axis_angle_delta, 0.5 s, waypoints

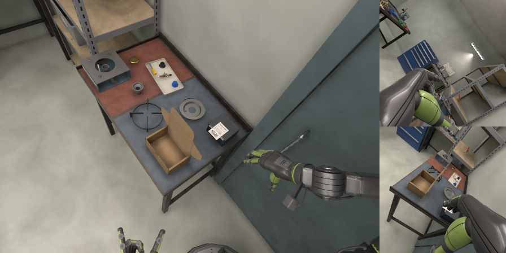R 379 -245 322, 0 0 -100, 100 0 0, 96, tips 15 -12 123, 21 106 124, 4 106 125, -13 107 122, -28 104 102. L 469 152 290, 75 -64 17, -64 -76 -5, 72, tips 15 12 123, 15 -106 124, 6 -43 74, -10 -40 66, -21 -39 60. Base. Camera 410 137 997, 31 -39 -87, -61 -78 13

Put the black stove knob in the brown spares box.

right position: 0.0 0.1 0.0; rotation: -0.94 0.34 0.07 0.2
left position: 0.0 0.1 0.0; rotation: -0.92 0.39 0.00 0.1; gripper: 7.1; thumb: 0.0 0.0 0.0; index: 0.0 0.0 0.0; middle: 0.0 0.0 0.0; ring: 0.0 0.0 0.0; little: 0.1 0.0 0.0
base: 2.1 5.2 -4.8
